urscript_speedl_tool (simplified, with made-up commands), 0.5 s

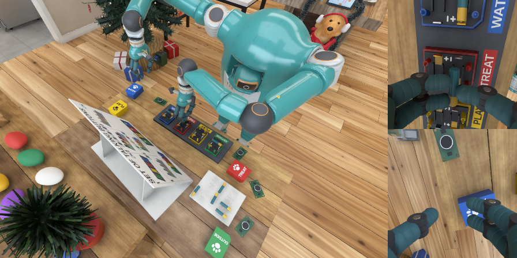R -217 579 733, 0 100 0, -71 0 -70, 32, tips 0 -25 145, 12 24 147, -12 25 147. L -17 646 514, -4 98 -17, 60 16 79, 5, tips 0 12 129, 12 -10 130, -12 -9 131. Base. Camera 711, 3 82 58, 100 -4 0

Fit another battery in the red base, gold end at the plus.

right: speedl(in_tool([0.000, 0.000, 0.000, 0.00, 0.00, 0.00]), a=5)
right: rq_move(190)
right: set_thumb([0.000, 0.000, 0.000])
right: set_index([0.000, 0.000, 0.000])
right: set_middle([0.000, 0.000, 0.000])
left: speedl(in_tool([0.000, 0.008, 0.045, 0.00, 0.00, 0.00]), a=5)
left: rq_move(255)
left: set_thumb([0.000, 0.000, 0.000])
left: set_index([0.000, 0.000, 0.000])
left: set_middle([0.000, 0.000, 0.000])
set_base([0.000, 0.000, 0.000])
